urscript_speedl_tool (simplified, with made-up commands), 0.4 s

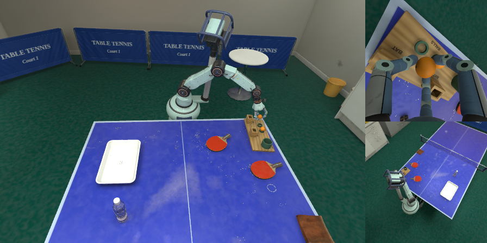R 686 1065 1333, 35 93 -12, 15 -18 -97, 34, tips 0 -26 146, 21 12 146, -21 13 146. Base. Camera 1178, 2 65 76, 100 -3 0

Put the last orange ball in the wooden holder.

speedl(in_tool([0.029, -0.008, 0.012, 0.00, 0.02, -0.02]), a=5)
rq_move(221)
set_thumb([0.000, 0.000, 0.000])
set_index([0.000, 0.000, 0.000])
set_middle([0.000, 0.000, 0.000])
set_base([0.000, 0.000, 0.000])
